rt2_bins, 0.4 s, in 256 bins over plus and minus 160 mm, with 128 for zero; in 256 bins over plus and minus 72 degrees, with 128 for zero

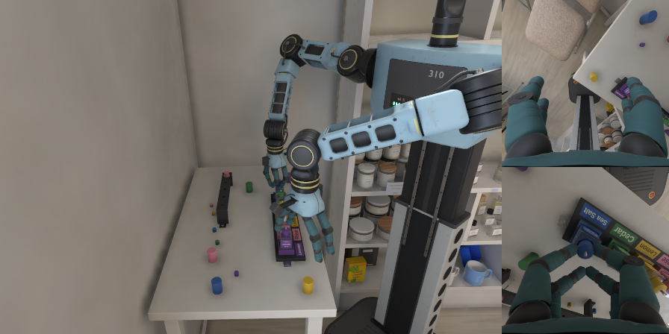R 243 -428 91, -1 0 -100, 11 99 0, 17, tips 19 -16 130, 19 17 131, -19 7 128, -19 -6 128. L 520 0 243, 0 0 -100, 0 -100 0, 112, tips 19 66 131, 19 -66 131, -19 -66 131, -19 66 131. Base. Camera 958 430 741, -51 -73 -46, -81 59 -4

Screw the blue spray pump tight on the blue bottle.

0 128 128 128 128 128 127 193 128 121 129 128 136 129 128 134 129 128 122 129 128 128 128 128 128 128 0 128 128 128 128 128 128 128 128 128 128 128 128 128 128 128
